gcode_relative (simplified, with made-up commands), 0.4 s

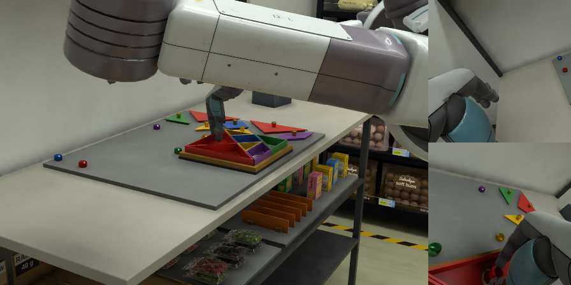R 539 -562 65, -1 0 -100, 40 -91 -1, 6, tips 21 39 153, 24 77 155, 9 54 88. L 597 -63 325, 0 0 -100, -100 0 0, 119, tips 22 14 152, 30 -130 154, 6 -130 154. Camera 280 1070 549, 15 -94 -30, -99 -17 2

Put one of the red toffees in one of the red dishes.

T1 G91 G1 X0.3 Y-0.2 Z-15.3 A0.0 B0.0 C0.0 S4.4
T2 G91 G1 X0.1 Y0.1 Z0.0
